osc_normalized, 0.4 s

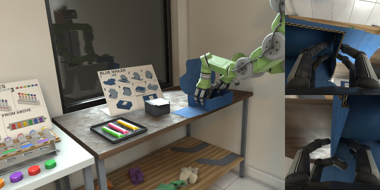R 611 -202 63, 50 4 -86, -6 100 2, 21, tips 19 -12 136, 18 25 145, -18 58 147, -18 22 97. L 574 37 52, 15 1 -99, -9 100 0, 20, tips 18 19 146, 18 -18 147, -18 -18 147, -18 18 146. Base. Camera -193 1085 426, 77 -59 -24, -62 -78 -7

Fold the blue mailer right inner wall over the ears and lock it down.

[0.000, 0.000, 0.000, 0.000, 0.000, 0.000, 0.67, 0.001, -0.004, 0.010, 0.000, -0.002, 0.009, 0.000, 0.000, 0.000, 0.000, 0.000, 0.000, 0.000, 0.000, 0.000, 0.000, 0.000, 0.000, 1.00, 0.003, -0.017, 0.000, 0.000, 0.149, -0.055, 0.000, 0.000, 0.000, 0.000, 0.000, 0.000, 0.000, 0.000, 0.000]
